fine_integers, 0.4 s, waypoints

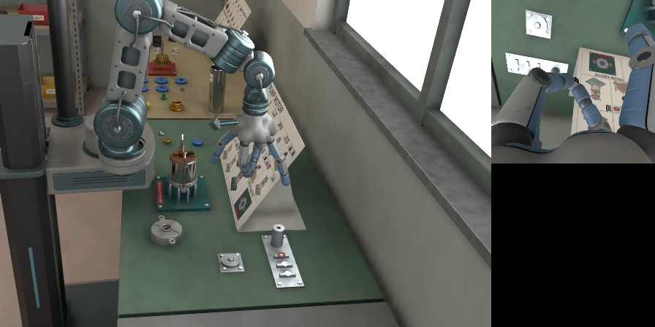R 382 -230 209, 0 0 -100, 62 78 0, 3, tips 0 -11 157, 97 0 156, 0 11 158, -98 0 156. Base. Camera 32 -1373 919, 25 83 -50, 97 -24 8
38247,-22989,20881,10305,29632,-43,306,0,-1125,15689,9698,0,15561,0,1081,15763,-9753,0,15593,0,0,0

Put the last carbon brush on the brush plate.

38252,-22869,20902,10327,29637,-33,0,0,-375,15319,9705,0,15555,0,-72,15074,-9717,0,15609,-2920,-83,647
